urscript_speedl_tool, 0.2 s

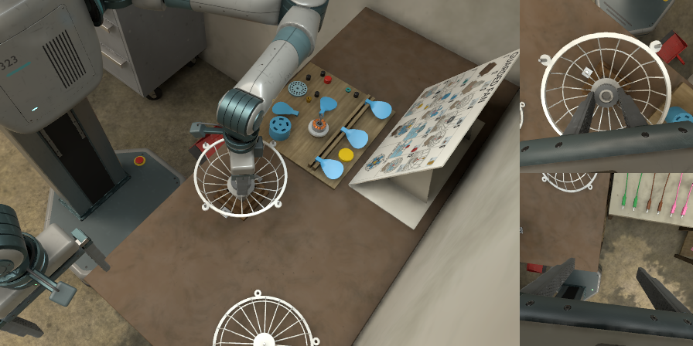R -296 715 165, 0 100 0, -63 0 -78, 128. L -19 868 470, 0 100 0, -9 0 100, 46. Base. Camera 952, 3 87 49, 100 -3 0

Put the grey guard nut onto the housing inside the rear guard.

speedl(in_tool([0.000, 0.000, 0.000, 0.00, 0.00, 0.00]), a=5) # right
rq_move(0) # right
speedl(in_tool([0.000, 0.000, 0.000, -0.02, -0.01, 2.03]), a=5) # left
rq_move(180) # left
set_base([0.000, 0.000, 0.00])
